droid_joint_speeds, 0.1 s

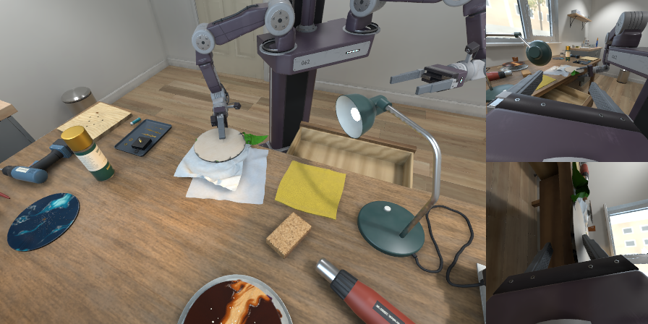R joints 110 95 97 85 75 -102, 218 -490 724, 95 -21 -23, 23 -4 97, 71. L joints 23 71 78 60 102 14, 424 103 935, -15 -99 -7, -96 16 -21, 110. Torso joints 627. Camera 940 -587 1351, -67 16 -72, 31 95 -8

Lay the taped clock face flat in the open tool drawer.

[0.15, 0.00, 0.03, -0.14, -0.04, -0.04, 0.36, 0.00, 0.00, 0.00, 0.00, 0.00, 0.00, 0.00, 0.000]
